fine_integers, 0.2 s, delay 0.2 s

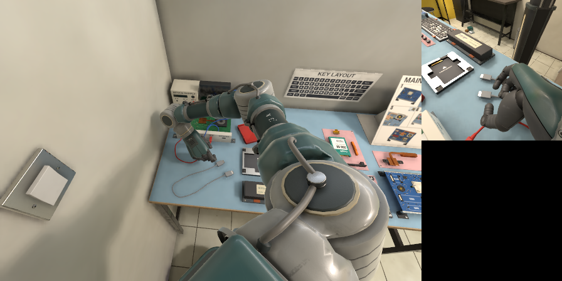R 395 -328 60, -24 -49 -84, -92 40 3, 18, tips 17 24 106, 17 70 107, 7 44 74, -10 40 66, -21 39 60. Base. Head -42 55. Camera 107 -53 720, 42 -38 -82, -67 -74 0
39478,-32827,5984,14425,-21794,3975,1790,1717,2389,10619,1699,6980,10733,655,4378,7404,-985,4046,6589,-2100,3880,5956,0,0,0,-7385,9603

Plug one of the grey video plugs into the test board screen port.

39482,-33343,5882,15905,-20745,4276,1801,1676,2368,10704,1701,6985,10729,654,4379,7414,-990,4057,6596,-2067,3872,5952,5,-5,-2,-7380,9605
